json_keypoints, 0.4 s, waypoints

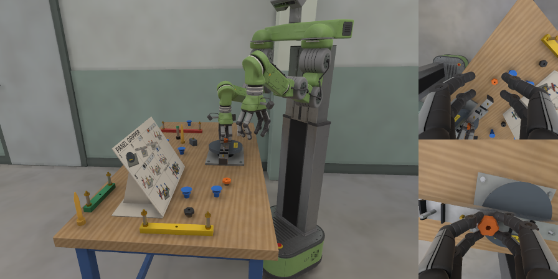R 463 12 120, 1 0 -100, -36 -93 0, 15, tips 19 -15 146, 18 16 146, -18 14 146, -18 -15 145. L 538 339 260, 0 0 -100, 100 7 0, 46, tips 18 31 146, 18 -31 146, -18 -31 146, -18 31 146. Base. Camera 1126 1099 572, -44 -84 -33, -88 47 -2
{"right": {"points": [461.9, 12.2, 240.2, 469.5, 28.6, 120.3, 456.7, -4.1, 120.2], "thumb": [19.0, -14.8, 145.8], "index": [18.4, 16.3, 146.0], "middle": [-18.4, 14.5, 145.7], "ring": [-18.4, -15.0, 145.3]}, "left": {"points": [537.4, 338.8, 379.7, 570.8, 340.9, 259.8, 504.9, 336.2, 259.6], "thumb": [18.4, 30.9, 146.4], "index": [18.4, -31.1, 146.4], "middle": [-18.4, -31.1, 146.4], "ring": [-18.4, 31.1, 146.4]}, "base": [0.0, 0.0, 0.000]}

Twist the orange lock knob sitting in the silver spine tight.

{"right": {"points": [462.1, 13.3, 240.5, 472.4, 14.4, 120.6, 452.7, 10.5, 120.5], "thumb": [18.1, -1.1, 139.9], "index": [18.4, -3.5, 137.4], "middle": [-18.4, -3.6, 138.1], "ring": [-18.4, 2.7, 137.8]}, "left": {"points": [537.1, 338.8, 379.9, 570.4, 340.9, 259.9, 504.3, 336.2, 259.8], "thumb": [18.4, 31.4, 146.3], "index": [18.4, -30.5, 146.8], "middle": [-18.4, -30.5, 146.8], "ring": [-18.4, 30.6, 146.8]}, "base": [0.1, 0.0, 0.000]}
